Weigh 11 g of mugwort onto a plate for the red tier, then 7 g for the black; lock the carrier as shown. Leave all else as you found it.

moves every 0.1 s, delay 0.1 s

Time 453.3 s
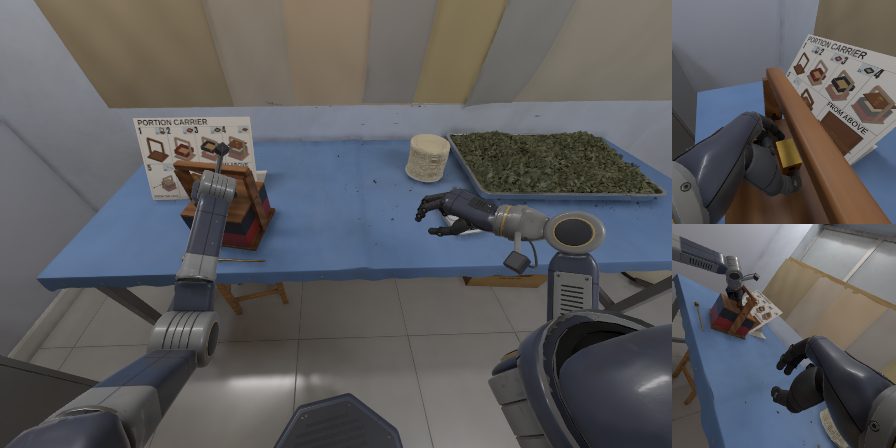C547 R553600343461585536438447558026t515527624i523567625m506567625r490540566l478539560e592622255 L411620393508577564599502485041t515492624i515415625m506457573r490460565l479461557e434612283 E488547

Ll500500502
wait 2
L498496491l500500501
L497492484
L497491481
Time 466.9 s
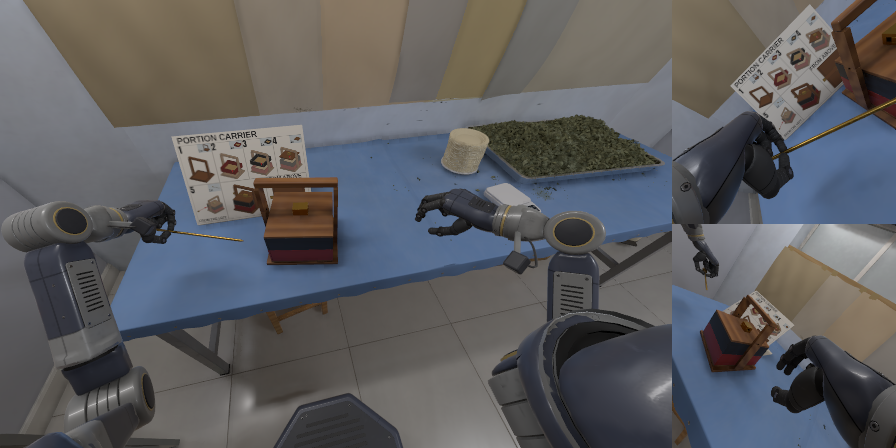C547 R553599343461585536438447558026t515527624i523567625m506567625r490540566l478539560e595622256 L397613346500598517499517402000t517463605i519448607m507455563r489457556l478458551e415620259 E488547

B508528492
B505519494
B503510497
hold
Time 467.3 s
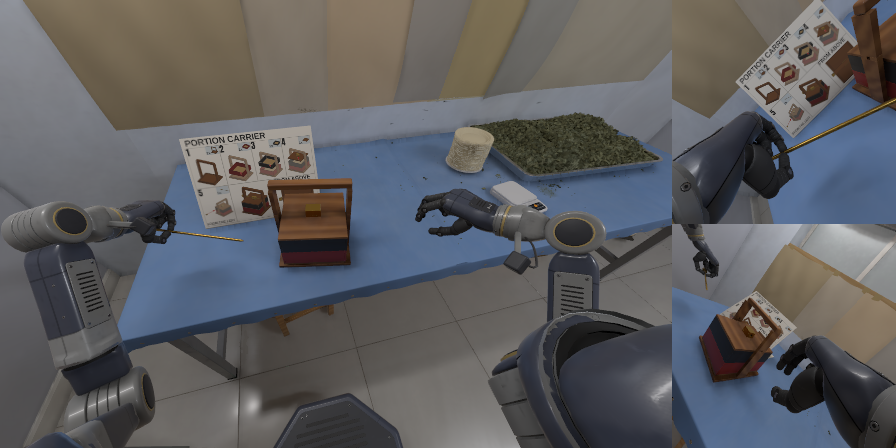C547 R553599343461585536438447558026t515527624i523567625m506567625r490540566l478539560e594622256 L398613346500598517499517402000t517463605i519448607m507455563r489457556l478458551e413620260 E488547

hold
hold
hold
hold
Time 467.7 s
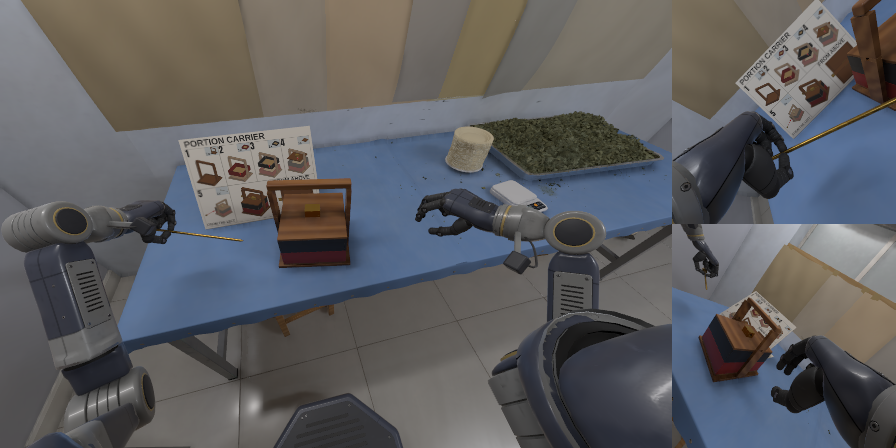C547 R553600343461585536438447558026t515527624i523567625m506567625r490540566l478539560e592622256 L397612346500598517499517402000t517463605i519448607m507455563r489457556l478458551e411620260 E488547

hold
hold
hold
L501502507506498499500
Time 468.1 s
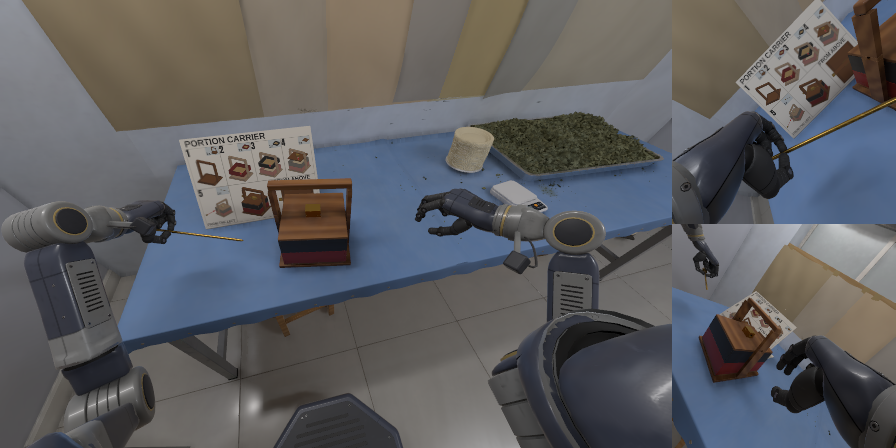C547 R553600343461585536438447558026t515527624i523567625m506567625r490540566l478539560e592622256 L397612346500598517499517402000t517463605i519448607m507455563r489457556l478458551e412620260 E488547

L501505516511497499500
L501506519512497499500
L501505519513497499500
L502506519514496498500
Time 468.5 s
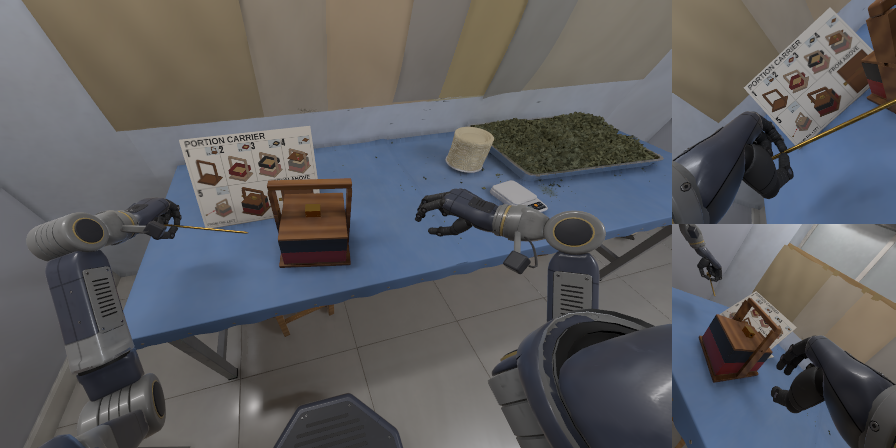C547 R553600343461585536438447558026t515527624i523567625m506567625r490540566l478539560e592622256 L397614354501595532504532405000t517463605i519448607m507455563r489457556l478458551e416623258 E488547

L501506519513496498500
L501506519513496499500
L502507519513496499500
L502507519513497499500
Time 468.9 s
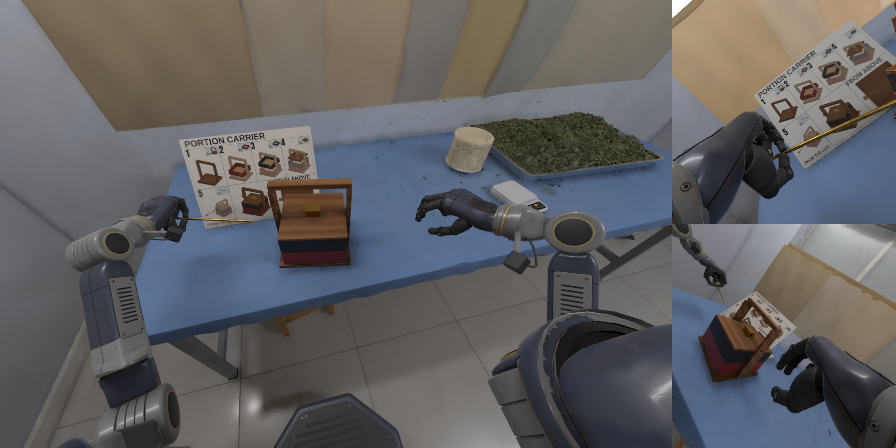C547 R553600343461585536438447558026t515527624i523567625m506567625r490540566l478539560e592622256 L398617364500587550510550414000t517463605i519448607m507455563r489457556l478458551e422627255 E488547

L502506519513497499500
L502506515512497499500
L505508511509497499500
L508508507505498499500
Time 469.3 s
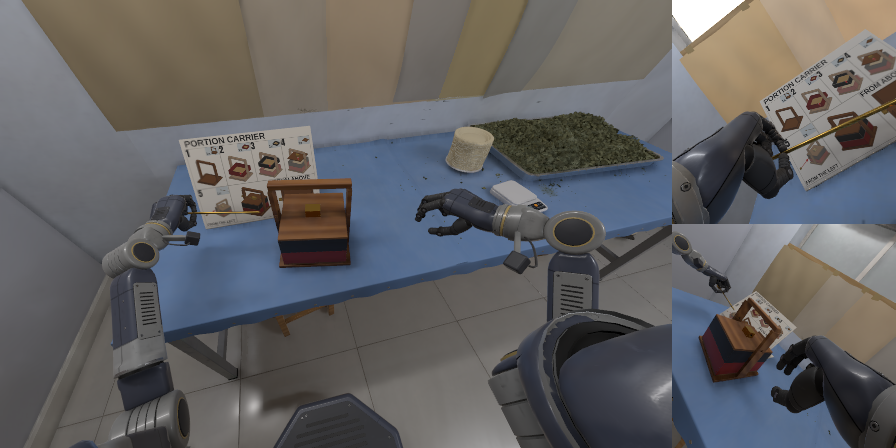C547 R553600343461585536438447558026t515527624i523567625m506567625r490540566l478539560e592622256 L399620372499576565515564425000t517463605i519448607m507455563r489457556l478458551e426629253 E488547

L510508502
L506505500501500500500
hold
hold
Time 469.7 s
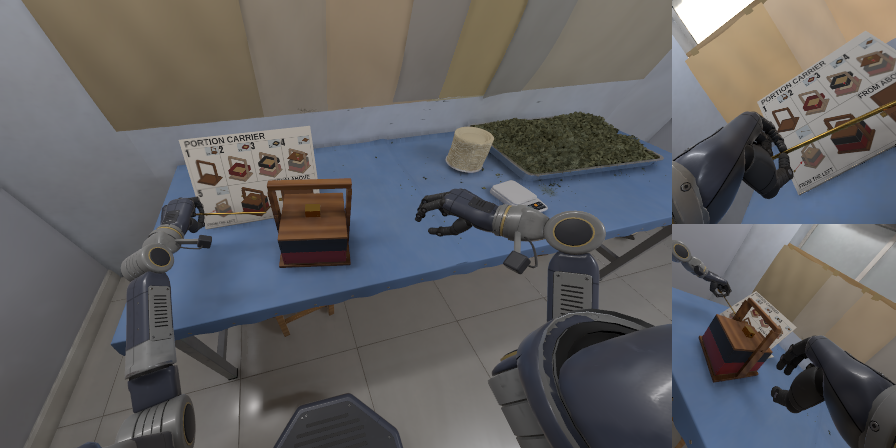C547 R553600343461585536438447558026t515527624i523567625m506567625r490540566l478539560e592622256 L402623374499574567516567427000t517463605i519448607m507455563r489457556l478458551e428630252 E488547

hold
hold
hold
hold
L504499499
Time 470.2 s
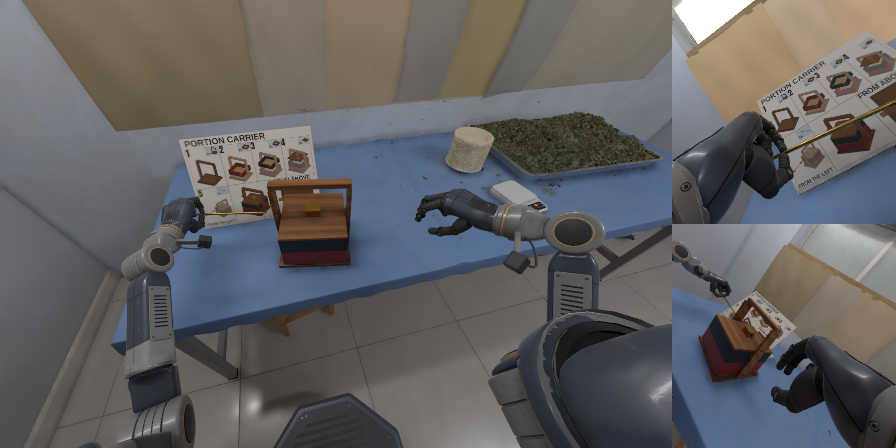C547 R553600343461585536438447558026t515527624i523567625m506567625r490540566l478539560e592622256 L402623374499574567516567427000t517463605i519448607m507455563r489457556l478458551e428630252 E488547

L508499499
L509499499500500499500
L508499500
hold
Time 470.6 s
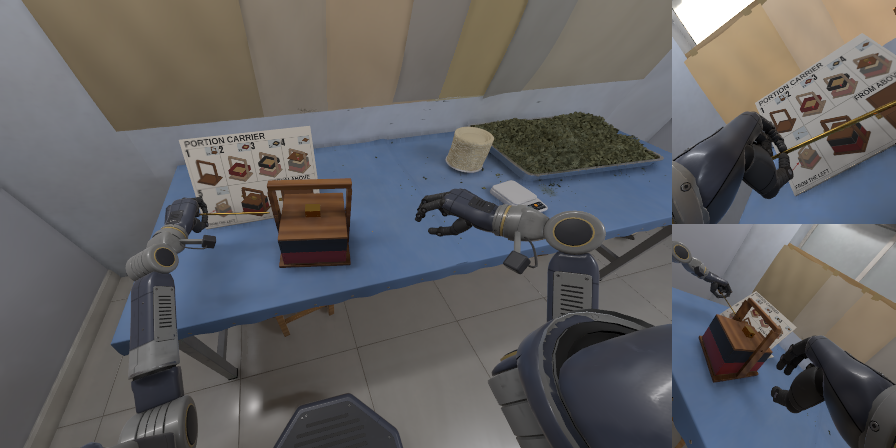C547 R553600343461585536438447558026t515527624i523567625m506567625r490540566l478539560e592622256 L405623374499574567516566427000t517463605i519448607m507455563r489457556l478458551e429631251 E488547

L501499499
hold
hold
hold
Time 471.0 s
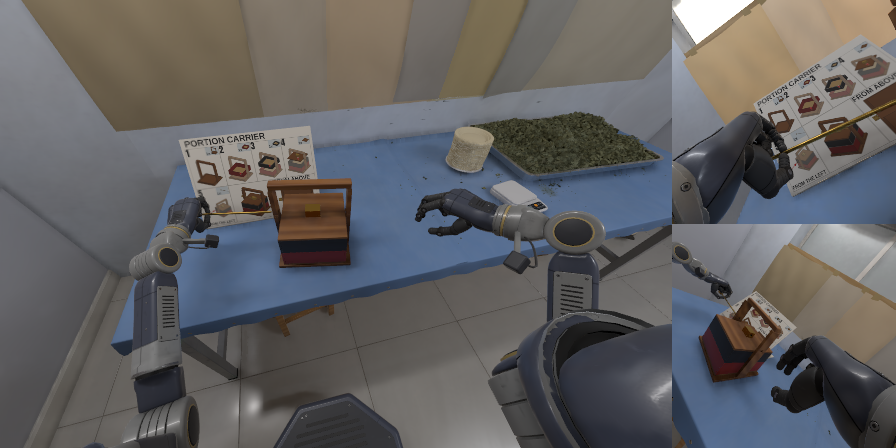C547 R553600343461585536438447558026t515527624i523567625m506567625r490540566l478539560e592622256 L406623374499574567516566427000t517463605i519448607m507455563r489457556l478458551e430631251 E488547

hold
hold
L501498499
L502497499500501500500
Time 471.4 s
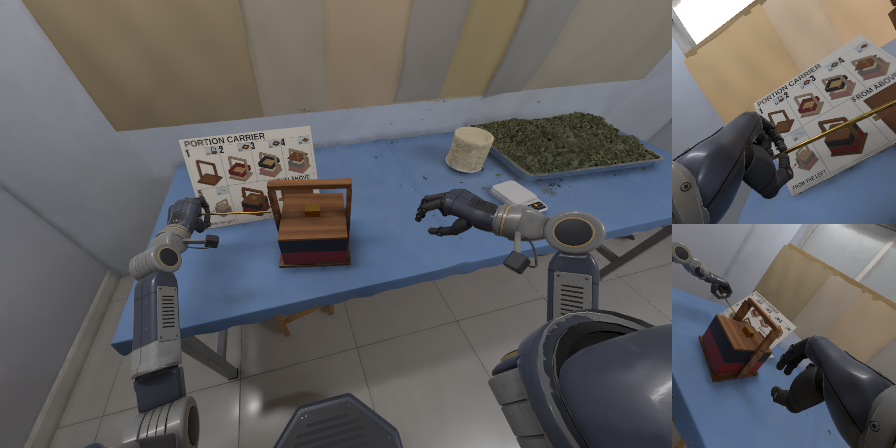C547 R553600343461585536438447558026t515527624i523567625m506567625r490540566l478539560e592622256 L406623374499574567516566427000t517463605i519448607m507455563r489457556l478458551e430631251 E488547

L503497499
L504498499
L506499499t503492497
L506499499
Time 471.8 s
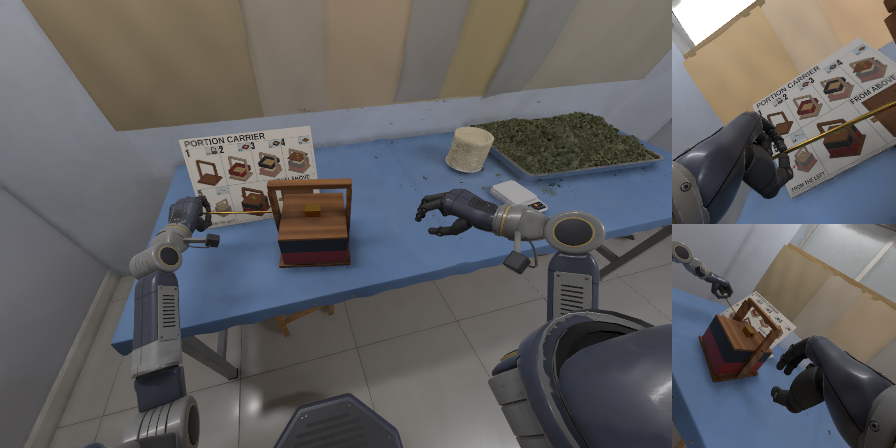C547 R553600343461585536438447558026t515527624i523567625m506567625r490540566l478539560e592622256 L407623374500574567515566427000t517463605i519448607m507455563r489457556l478458551e430631251 E488547

L506499499
L506499499
L506499499
L506499499
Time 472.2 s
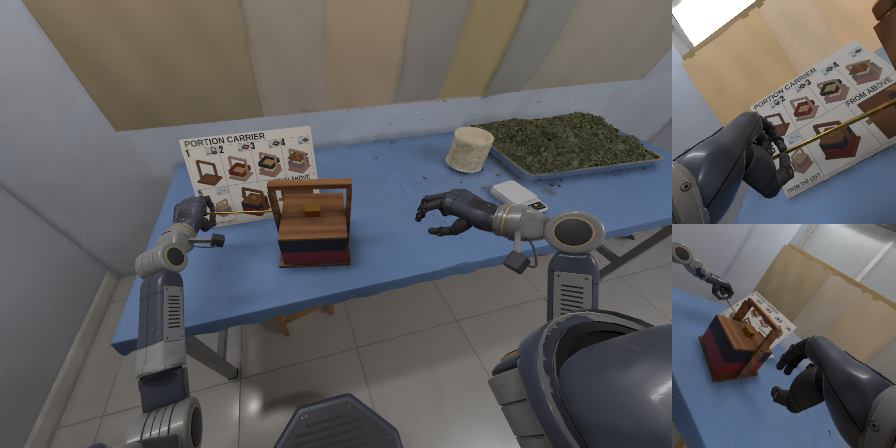C547 R553600343461585536438447558026t515527624i523567625m506567625r490540566l478539560e592622256 L410623374500574567515566427000t518463606i519448607m507455563r489457556l478458551e431631251 E488547

L506499499
L505499499
L503500499
L501500499
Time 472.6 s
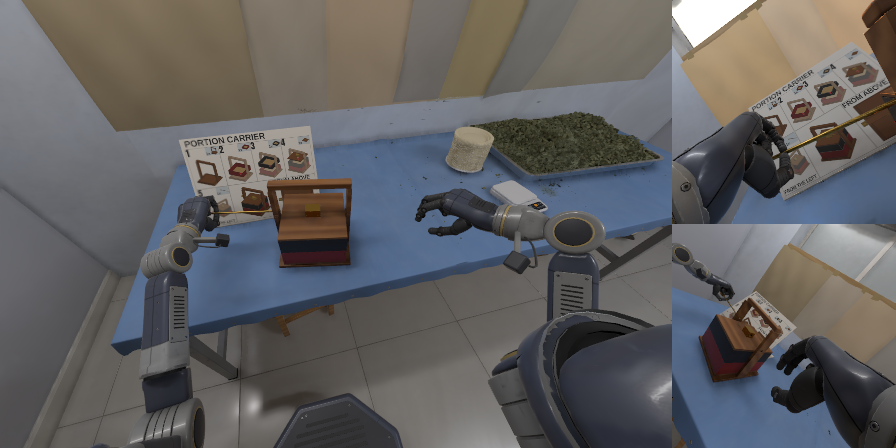C547 R553600343461585536438447558026t515527624i523567625m506567625r490540566l478539560e592622256 L413622374500574567515566427000t518463606i519448607m507455563r489457556l478458551e432631251 E488547

hold
hold
L508499500
L517498500
